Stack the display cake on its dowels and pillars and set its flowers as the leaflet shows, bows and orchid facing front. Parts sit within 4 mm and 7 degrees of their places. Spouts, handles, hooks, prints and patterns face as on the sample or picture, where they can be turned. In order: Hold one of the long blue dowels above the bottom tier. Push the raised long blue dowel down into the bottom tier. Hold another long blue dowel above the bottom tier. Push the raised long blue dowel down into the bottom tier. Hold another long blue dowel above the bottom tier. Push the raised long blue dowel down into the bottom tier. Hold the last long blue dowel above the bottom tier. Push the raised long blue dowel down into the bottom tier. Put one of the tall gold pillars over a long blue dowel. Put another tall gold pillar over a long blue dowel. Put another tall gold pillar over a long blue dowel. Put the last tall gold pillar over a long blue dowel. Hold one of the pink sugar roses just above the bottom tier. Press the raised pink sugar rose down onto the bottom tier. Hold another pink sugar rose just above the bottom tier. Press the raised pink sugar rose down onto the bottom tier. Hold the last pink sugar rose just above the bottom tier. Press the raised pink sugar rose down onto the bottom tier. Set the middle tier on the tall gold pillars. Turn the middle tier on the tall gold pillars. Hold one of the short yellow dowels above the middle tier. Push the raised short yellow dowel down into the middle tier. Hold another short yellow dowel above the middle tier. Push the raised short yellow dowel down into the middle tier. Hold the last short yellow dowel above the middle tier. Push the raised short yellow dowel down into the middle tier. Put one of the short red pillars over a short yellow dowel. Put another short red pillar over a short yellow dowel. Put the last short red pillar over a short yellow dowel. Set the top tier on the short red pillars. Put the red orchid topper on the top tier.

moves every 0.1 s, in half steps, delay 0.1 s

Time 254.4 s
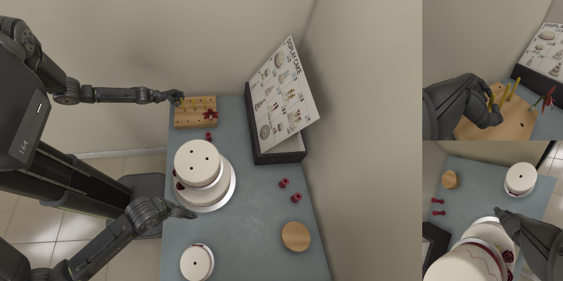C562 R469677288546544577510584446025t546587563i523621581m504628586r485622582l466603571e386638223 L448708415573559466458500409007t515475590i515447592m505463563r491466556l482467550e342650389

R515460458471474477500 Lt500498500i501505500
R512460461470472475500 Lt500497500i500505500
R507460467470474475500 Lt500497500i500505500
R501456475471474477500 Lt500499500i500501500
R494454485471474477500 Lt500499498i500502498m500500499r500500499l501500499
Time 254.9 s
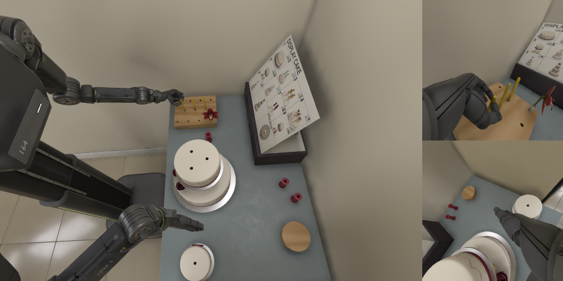C562 R472669279540553575535567434025t546587563i523621581m504628586r485622582l466603571e388630215 L448708415573559466458500409001t514472591i515453592m505463563r491466556l482467550e342650389

R486452496473474477500e503468472 Lt501496497i501504496m500500497r500500497l501500498
R479456506473474479500 Lt501494497i501506496
R476482511476476480500 Lm500500497l501500498
R479510512476478482500 Li501506498m500500497r500500498l501500498
R484532511479480483500 Li501505499r500500498
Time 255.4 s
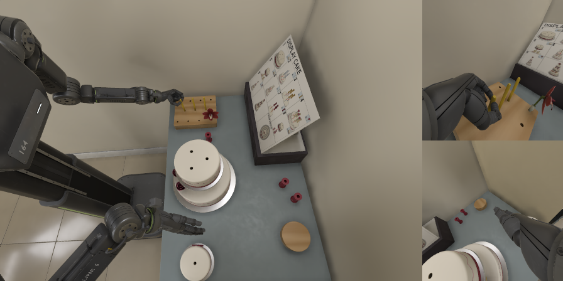C562 R470661278535562570557545431025t546587563i523621581m504628586r485622582l466603571e388625209 L448708415573559466458500409000t515471590i516454591m505463560r491466553l482467548e342650389

R490536507484484486500 Lt500497499i500503499m500500497r500500498l500500498
R495526504489490491500 Lt500498499i500502499r500500498
Ll500499499
Lr500499499
hold
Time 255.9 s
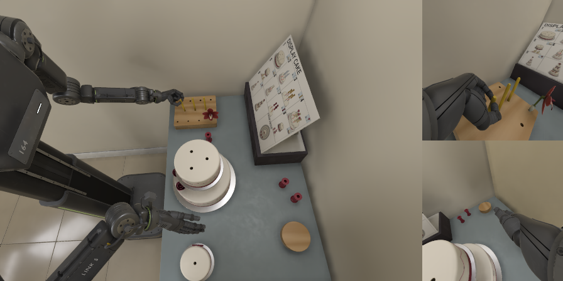C562 R468666279534567566568531434025t546587563i523621581m504628586r485622582l466603571e386626210 L448708415573559466458500409001t514472590i516454592m505463556r492466551l482467546e342650389

hold
Ll501501500
hold
hold
Ll501501500
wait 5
L498478501
L498458501
L498444499
L498440494499502498500
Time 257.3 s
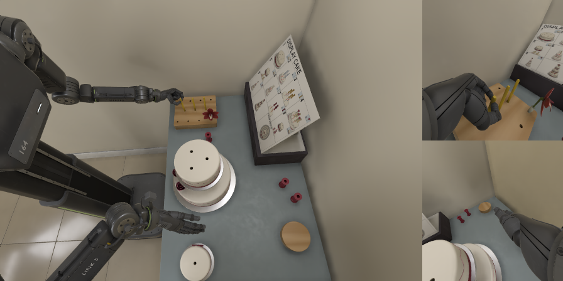C562 R468667279534567566568531434025t546587563i523621581m504628586r485622582l466603571e386626210 L448705415573559466458500409001t514472590i516454592m505463556r492465550l483468545e341649390

L509432479499508498500e478484531
L517424458500514500500e484482540
L527416434500520500500e492482546
L533412418500524500500
L536410409498528501500
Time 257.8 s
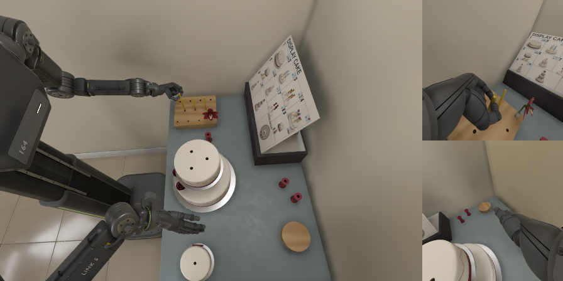C562 R468667279534567566568531434025t546587563i523621581m504628586r485622582l466603571e386626210 L450691409571559461452500412001t514472590i516454592m505463556r492465550l483468545e336646396

L537410404498532501500
L537412402498534501500
L539412402498536501500
L539414402498538501500
L541414401498540501500
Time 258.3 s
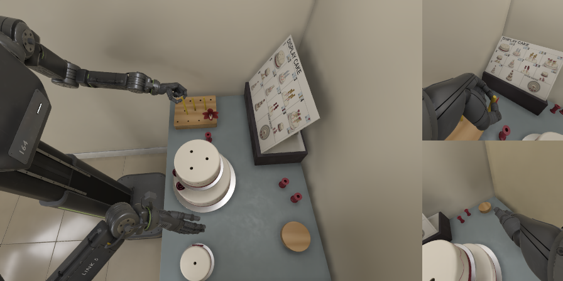C562 R468667279534567566568531434025t546587563i523621581m504628586r485622582l466603571e386627210 L458674390561559448436499423001t514472590i516454592m505463556r492465550l483468545e343643406

L540416399498540501500e594478552
L542418399498542501500
L541420397499542502500
L543422394499540502500
L542424392498538501500
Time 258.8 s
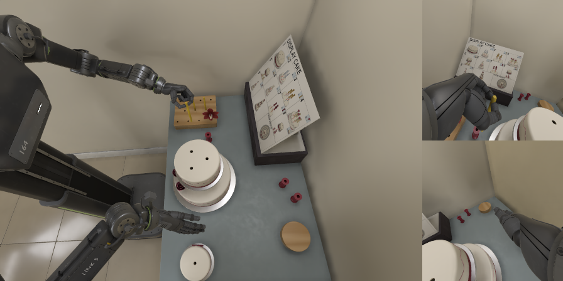C562 R468667279534567566568531434025t546587563i523621581m504628586r485622582l466603571e386627210 L467654366541559431415497447001t514472590i516454592m505463556r492465550l483468545e362639416

L543430388498536501500
L544438384498536501500
L545450379498534501500
L544472375498530501500
L542492376498528501500
